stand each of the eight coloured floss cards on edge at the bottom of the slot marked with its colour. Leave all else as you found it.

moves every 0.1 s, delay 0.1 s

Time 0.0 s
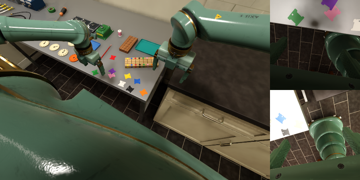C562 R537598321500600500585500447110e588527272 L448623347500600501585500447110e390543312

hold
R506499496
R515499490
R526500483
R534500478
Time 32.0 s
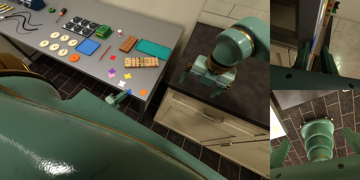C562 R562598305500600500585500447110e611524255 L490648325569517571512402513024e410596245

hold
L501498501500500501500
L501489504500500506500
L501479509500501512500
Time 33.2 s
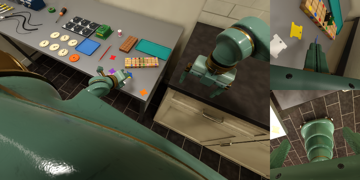C562 R562598305501600500585499447110e611524255 L493632348547557567571430510000e419604256

L505491538500502529500
L504493538500502529500
L504497538500502529500
L504501535499502528500
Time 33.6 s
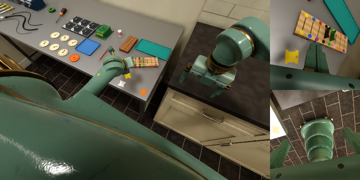C562 R562598305501600500585499447110e611524255 L494629364523571567593464507000e434608277

L503505529499502524500
L502507522500501518500e518493526
L501509513500501510500
L500509507
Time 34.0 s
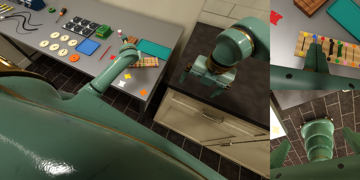C562 R562598305500600500585500447110e611524255 L496631377499575566600497505000e446607292

L499507502500500501500
hold
L500500500
hold
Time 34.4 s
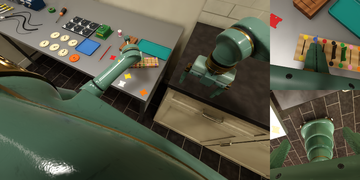C562 R562598305500600500585500447110e611524255 L496633379496575566600501505000e447606294

hold
L500502499
L500504499501500499500
L500505499
L500505499
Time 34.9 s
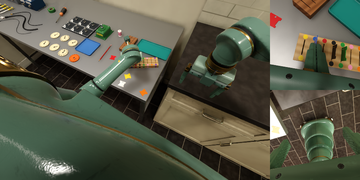C562 R562598305500600500585500447110e611524255 L496634379496575566600500505000e446606294

L501506499
L501506498
L500504497
L500502496
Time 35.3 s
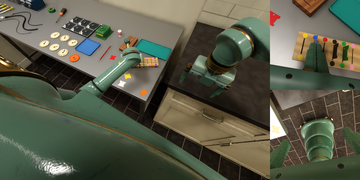C562 R562598305500600500585500447110e611524255 L496637379497575566600500505000e446606293

L500501495
L500501497495500499500
L500502501491501499500
L500503502492501500500
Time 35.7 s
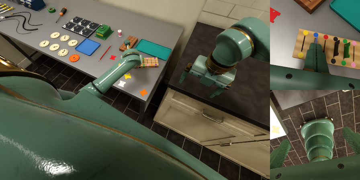C562 R562598305500600500585500447110e611524255 L496638377497576565600500505000e446606292

L500505502496500500500
L500505501498500500500
L499505501498500500500
L499505501498500500500
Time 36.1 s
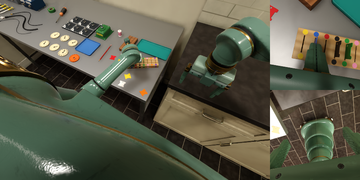C562 R562598305500600500585500447110e611524255 L496640378498581558600500504000e448606294

L500504501
hold
L500500500500500500500
hold
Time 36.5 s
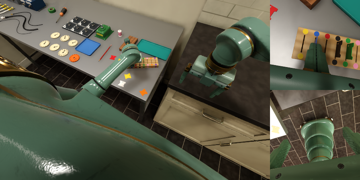C561 R562598305500600500585500447110e611524256 L496640379498582558600500504000e448606295

hold
hold
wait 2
L500500500500500500513
hold
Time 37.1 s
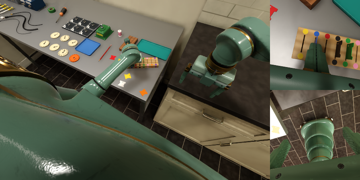C562 R562598305500600500585500447110e611524255 L496640378498582558600500504000e448606295

hold
hold
hold
L497493501500498499500
L494483504501496497500
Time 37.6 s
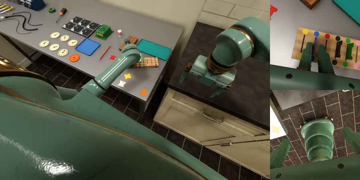C562 R562598305500600500585500447110e611524255 L496641379498582558600500504013e448606295

L489480508502492492500
L484485511503486485511
L480491513504482481500
L479496514505480481500
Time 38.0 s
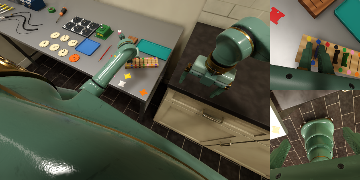C562 R562598305500600500585500447110e611524255 L492634382500580559598488516021e448606294

L479498515505480481500
L479501515505480481500
L479502515505481481500e494502493
L479503514505481481500e496502493
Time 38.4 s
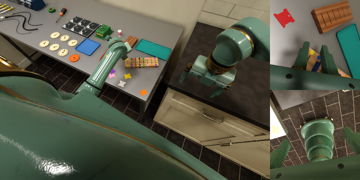C562 R562598305500600500585500447110e611524255 L483633388504575565583460540024e446607290

L480503514505481481500e500502493
L481504514505480480500e504502493
L481505514505480480500e506502494
L481506513505480481500e508502495
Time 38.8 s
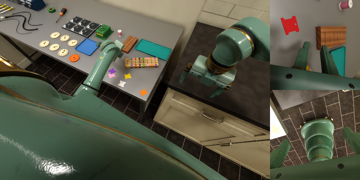C562 R562598305500600500585500447110e611524255 L475635394506569572554437556024e446608288

L482506512505481481500
L483507512505481481500
L486509509504484484500
L490510507503488489500
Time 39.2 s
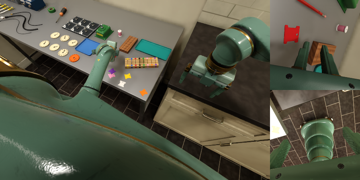C562 R562598305500600500585500447110e611524255 L467638399503563578517423561024e449609286

L494507504502493494500
hold
L500500499500499499500
hold
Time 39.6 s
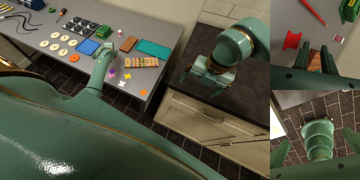C562 R562598305500600500585500447110e611524255 L464641401501560580501420560024e452609286

hold
hold
L499501500
L498508500500501501500
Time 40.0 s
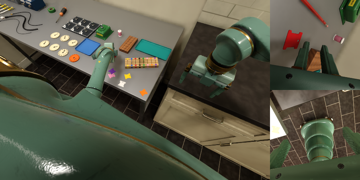C562 R562598305500600500585500447110e611524255 L464641401501560580500420560024e453609286

L497515500
L498514499
L498509498500501500500
L496506493500502500500
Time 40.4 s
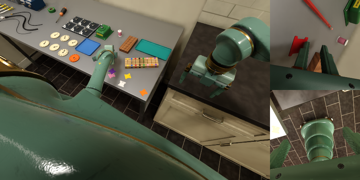C562 R562598305500600500585500447110e611524255 L463645402501560580502420560023e452609286

L493504486499504500500
L487503476499507500500
L483503468499509501500
L482503465499510501500
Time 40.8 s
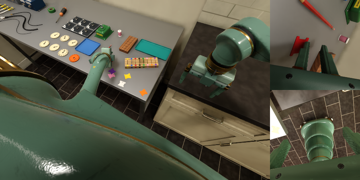C562 R562599305500600500585500447110e611524255 L460645395507559580506419559023e445610281

L482503465499510500500
L481503465499510500500
L481503465499510500500
L481503464499511500500
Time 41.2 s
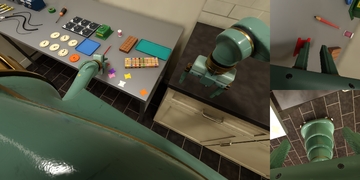C562 R562598305500600500585500447110e611524255 L454645383517560579513420558023e429608269

L482503466499510500500
L485503472499508500500
L490503479499506500500
L495503489499504500500
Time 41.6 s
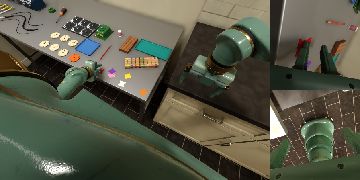C562 R562598305500600500585500447110e611524255 L446645369528559576521420556023e412600260

L498503495
hold
hold
L500502500499498501500
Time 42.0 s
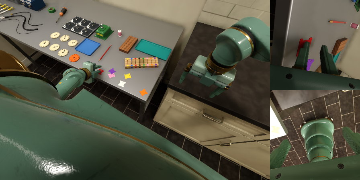C562 R562598305500600500585500447110e611524255 L446645367530560575522420555023e408597259

L502499506499493501500
L504499511499488500500
L504502509
L502504502500497500500
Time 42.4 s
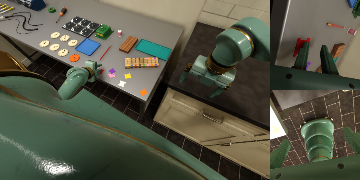C562 R562598305500600500585500447110e611524255 L447645370521560577516420558024e416602258

L498503495500502500500
L495502490500505500500
L492503483499510500500
L491503478499513500500
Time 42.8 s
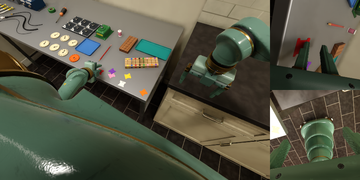C562 R562598305500600500585500447110e611524255 L446645368524559577519420556023e415602257

L491503479499513501500
L493502485499509501500
L496502491499505500500
L499502496499502500500
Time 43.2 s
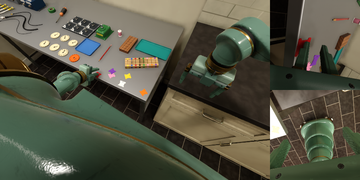C562 R562598305500600500585500447110e611524255 L443645361535559572527420553023e400591257

hold
L500502499
L499502498
L498502496
L497503493
